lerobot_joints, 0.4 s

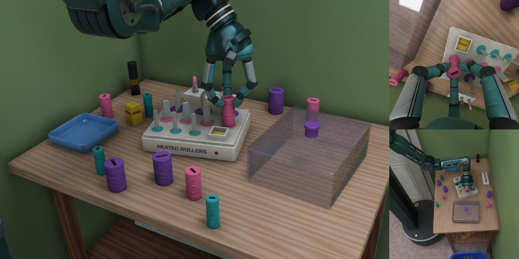R joints 2 27 66 -40 -94 -92, 520 -87 907, -2 1 -100, 7 100 1, 23, tips 0 -19 152, 17 10 152, -17 10 152. Torso joints 812. Camera -260 -420 1309, 77 41 -49, 44 -89 -5
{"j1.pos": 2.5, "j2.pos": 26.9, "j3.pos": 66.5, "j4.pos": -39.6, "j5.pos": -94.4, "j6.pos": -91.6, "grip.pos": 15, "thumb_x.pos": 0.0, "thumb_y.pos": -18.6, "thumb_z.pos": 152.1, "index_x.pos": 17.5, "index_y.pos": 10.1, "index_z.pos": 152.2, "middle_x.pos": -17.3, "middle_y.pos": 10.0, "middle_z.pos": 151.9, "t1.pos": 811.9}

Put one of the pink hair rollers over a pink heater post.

{"j1.pos": 2.5, "j2.pos": 27.1, "j3.pos": 64.5, "j4.pos": -39.5, "j5.pos": -92.9, "j6.pos": -90.4, "grip.pos": 5, "thumb_x.pos": 0.0, "thumb_y.pos": -8.4, "thumb_z.pos": 147.3, "index_x.pos": 4.2, "index_y.pos": 2.7, "index_z.pos": 145.4, "middle_x.pos": -4.4, "middle_y.pos": 3.1, "middle_z.pos": 145.1, "t1.pos": 811.9}
